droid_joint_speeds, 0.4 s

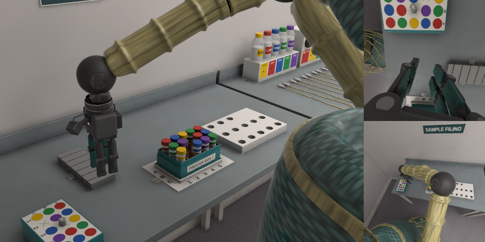R joints 131 -1 61 99 -49 -62 -12, 590 238 141, 0 -1 -100, 100 1 0, 34. Torso joints 558. Base. Camera -213 491 669, 77 -46 -44, -50 -87 3

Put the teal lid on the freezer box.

[-0.07, -0.32, 0.21, -0.19, -0.02, -0.08, -0.24, 0.69, 0.002, 0.000, 0.000, 0.000]
